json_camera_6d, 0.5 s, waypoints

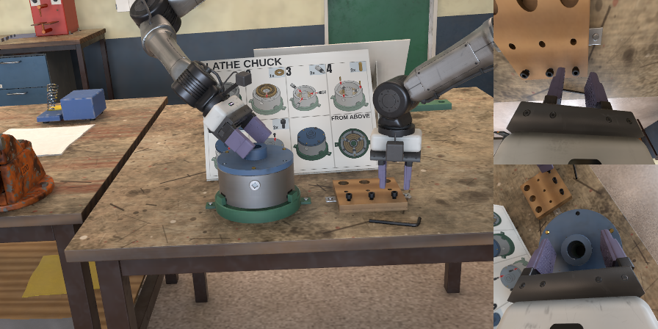R 15 -47 1160, 72 69 -9, -42 34 -84, 76. L 299 32 1133, 6 94 34, 95 4 -30, 36. Base. Camera 499, -7 -94 -34
{"right": {"position": [0.015, -0.047, 1.160], "rotation": [0.551, -0.640, -0.535, -0.424, 0.337, -0.840], "gripper": 0.076}, "left": {"position": [0.299, 0.032, 1.133], "rotation": [0.294, -0.345, 0.891, 0.954, 0.043, -0.298], "gripper": 0.036}, "base": [0.000, 0.000, 0.000]}

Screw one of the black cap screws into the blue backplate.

{"right": {"position": [-0.070, -0.098, 1.181], "rotation": [0.552, -0.639, -0.536, -0.424, 0.338, -0.840], "gripper": 0.080}, "left": {"position": [0.300, 0.051, 1.141], "rotation": [0.294, -0.345, 0.891, 0.954, 0.045, -0.298], "gripper": 0.000}, "base": [0.000, 0.000, 0.000]}
